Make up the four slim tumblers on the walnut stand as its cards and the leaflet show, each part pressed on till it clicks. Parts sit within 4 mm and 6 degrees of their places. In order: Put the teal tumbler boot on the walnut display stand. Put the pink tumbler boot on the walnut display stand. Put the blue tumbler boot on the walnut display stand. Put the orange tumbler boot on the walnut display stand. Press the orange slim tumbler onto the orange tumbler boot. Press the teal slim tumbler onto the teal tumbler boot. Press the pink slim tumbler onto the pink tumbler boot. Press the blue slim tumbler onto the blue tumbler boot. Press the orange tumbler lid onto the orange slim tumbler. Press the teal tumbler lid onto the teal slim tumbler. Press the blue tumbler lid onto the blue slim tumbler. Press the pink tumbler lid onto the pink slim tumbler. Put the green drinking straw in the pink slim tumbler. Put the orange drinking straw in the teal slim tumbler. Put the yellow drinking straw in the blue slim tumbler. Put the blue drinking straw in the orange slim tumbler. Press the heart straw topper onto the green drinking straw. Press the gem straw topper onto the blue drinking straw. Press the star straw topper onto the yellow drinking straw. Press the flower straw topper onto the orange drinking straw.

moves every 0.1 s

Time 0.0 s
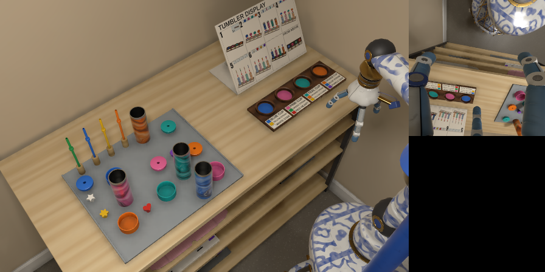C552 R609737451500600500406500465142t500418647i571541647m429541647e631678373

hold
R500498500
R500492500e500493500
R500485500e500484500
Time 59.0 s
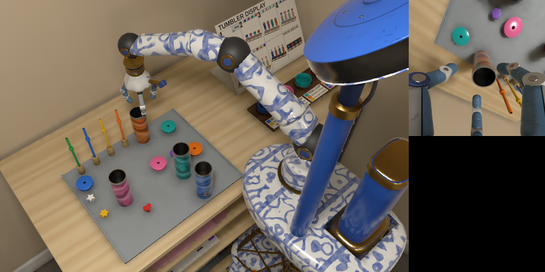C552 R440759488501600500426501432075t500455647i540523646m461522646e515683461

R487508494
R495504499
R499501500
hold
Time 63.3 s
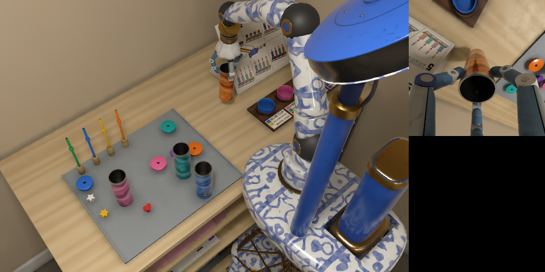C552 R519757526500600500426500432051t500468646i529517646m471517646e558659464

R552497524
R551497524
R552497525i462479477m538479477
R552498525
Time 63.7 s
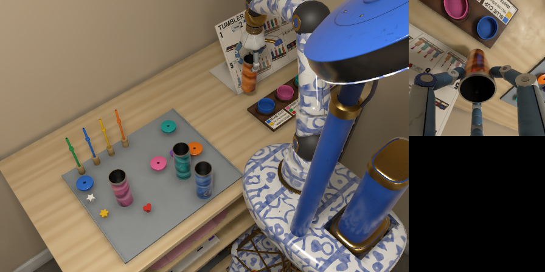C552 R541756536500600500426499432051t500468646i529517646m471517646e565659466

R552498524
R551498524
R552498525
R552499525
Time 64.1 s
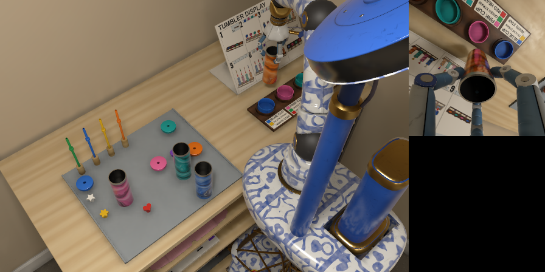C552 R563756547500600499426499432051t500468646i529517646m471517646e573661471

R552498524501500499500
R552498524
R552498524
R552498524
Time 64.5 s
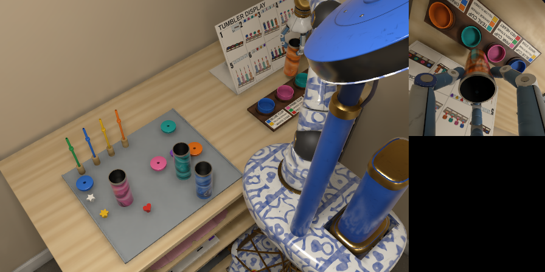C552 R585755557500600500426500432051t500468646i529517646m471517646e581667478

R552497524m539479476
R552497524
R551497524
R548499523
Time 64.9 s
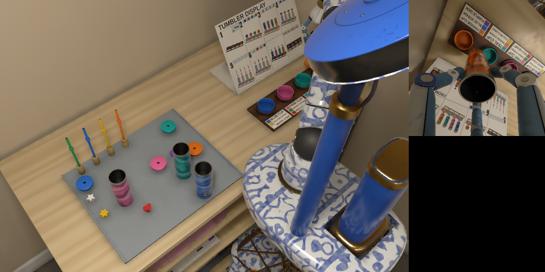C552 R607754568500600500426500432051t500468646i529517646m471517646e590678487

R543501520
R531506514
R520510509
R509508505
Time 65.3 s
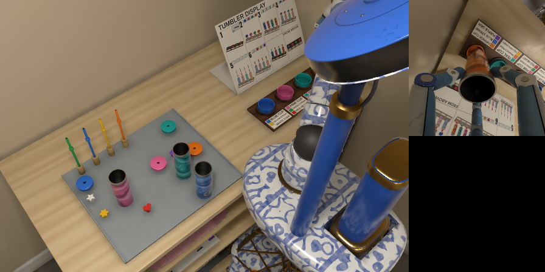C552 R619757573500600500426500432051t500468646i529517646m471517646e597691494

R503502502
hold
hold
R499510500
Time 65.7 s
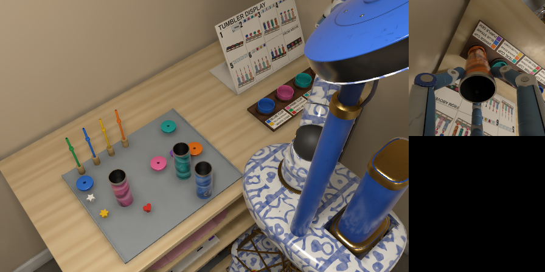C552 R619758573500600500426500432051t500468646i529517646m471517646e597691495

R498521501
R498522501
R499516500
R500516500
